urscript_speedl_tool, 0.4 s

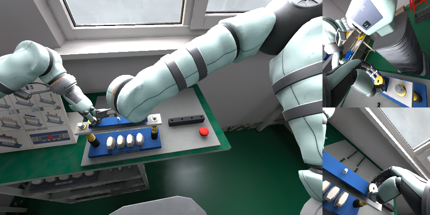R -58 346 266, 0 100 0, 4 0 100, 20, tips 13 23 104, 20 55 105, 5 55 105. L -221 346 239, 0 100 0, -89 0 46, 19, tips 12 -24 104, 20 -55 105, 5 -56 105. Base. Head -9 41. Camera 550, 2 76 65, 100 -2 0

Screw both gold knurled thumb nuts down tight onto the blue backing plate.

speedl(in_tool([-0.001, 0.000, 0.001, 0.00, 0.00, -0.09]), a=5) # right
rq_move(200) # right
set_thumb([0.000, -0.022, 0.003]) # right
set_index([-0.001, 0.008, 0.004]) # right
set_middle([0.001, 0.010, 0.005]) # right
speedl(in_tool([-0.001, -0.001, 0.000, 0.00, 0.00, -0.09]), a=5) # left
rq_move(202) # left
set_thumb([0.005, 0.026, 0.007]) # left
set_index([0.002, -0.014, 0.003]) # left
set_middle([0.000, -0.011, 0.005]) # left
set_base([0.000, 0.000, 0.000])
set_head([0.00, 0.00])
